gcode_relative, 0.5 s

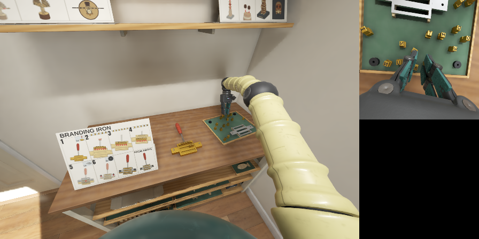R 967 -314 74, -34 -9 -94, -27 96 0, 19. Base. Camera 136 5 663, 77 6 -64, 7 -100 0

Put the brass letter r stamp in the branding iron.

G91 G1 X0.1 Y-0.3 Z-2.4
